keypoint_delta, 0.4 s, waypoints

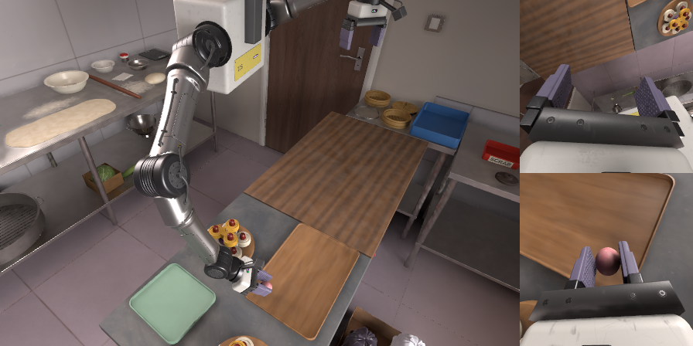R 42 888 524, 82 57 -6, -8 0 -100, 36. L 296 278 930, -1 100 -2, -92 -2 -39, 94. Base. Camera 1740, 2 64 77, 100 -3 0

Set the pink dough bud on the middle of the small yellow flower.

R479425527499500496500500505 L500500500 B500500500
